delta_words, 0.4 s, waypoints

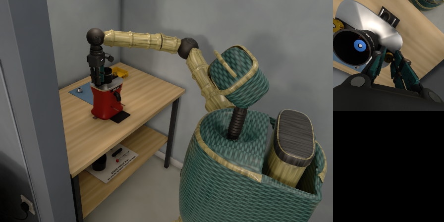R -286 754 1316, 1 100 0, -30 0 -95, 23. Base. Camera 991, 6 57 82, 99 -10 0

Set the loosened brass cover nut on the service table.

R up 7 near 1 ccw 11 close 8 B500500500
